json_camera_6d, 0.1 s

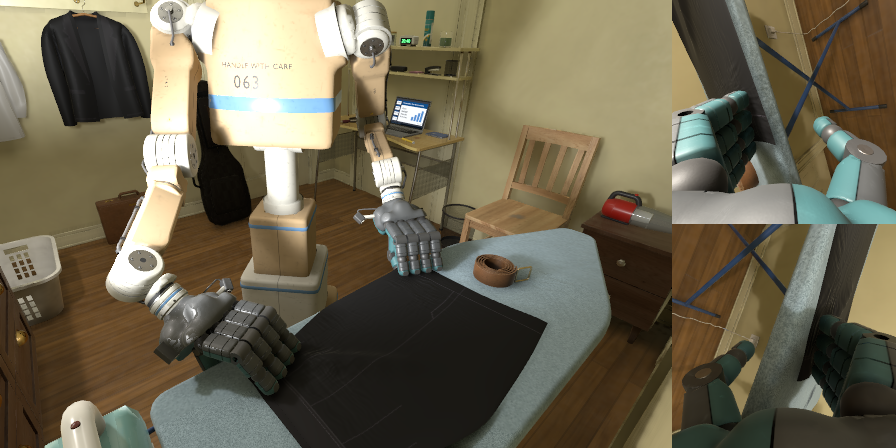R -131 255 610, 76 65 5, 58 -63 -52, 91, tips 0 -58 181, 43 59 184, 14 59 184, -14 59 184, -43 59 184. L 182 110 891, 17 94 -30, -19 33 92, 92, tips 0 59 180, 43 -59 183, 14 -59 183, -14 -59 183, -43 -59 183. Camera 1359, 1 -89 -45
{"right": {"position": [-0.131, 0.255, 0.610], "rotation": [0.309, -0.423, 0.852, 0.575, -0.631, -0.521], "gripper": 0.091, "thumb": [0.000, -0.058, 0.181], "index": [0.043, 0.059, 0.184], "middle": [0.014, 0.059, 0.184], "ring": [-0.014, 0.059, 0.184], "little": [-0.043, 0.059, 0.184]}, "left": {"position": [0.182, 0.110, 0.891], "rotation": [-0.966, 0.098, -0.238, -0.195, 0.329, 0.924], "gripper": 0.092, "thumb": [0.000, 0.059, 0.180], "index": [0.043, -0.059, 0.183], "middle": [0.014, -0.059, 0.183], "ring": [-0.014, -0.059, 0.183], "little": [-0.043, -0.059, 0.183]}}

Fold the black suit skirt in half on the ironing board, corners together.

{"right": {"position": [-0.144, 0.255, 0.626], "rotation": [0.302, -0.429, 0.851, 0.587, -0.620, -0.521], "gripper": 0.076, "thumb": [0.000, -0.059, 0.181], "index": [0.043, 0.051, 0.184], "middle": [0.014, 0.051, 0.184], "ring": [-0.014, 0.051, 0.184], "little": [-0.043, 0.051, 0.184]}, "left": {"position": [0.178, 0.110, 0.898], "rotation": [-0.966, 0.103, -0.236, -0.194, 0.310, 0.931], "gripper": 0.088, "thumb": [0.000, 0.059, 0.180], "index": [0.043, -0.054, 0.183], "middle": [0.014, -0.054, 0.183], "ring": [-0.014, -0.054, 0.183], "little": [-0.043, -0.056, 0.184]}}
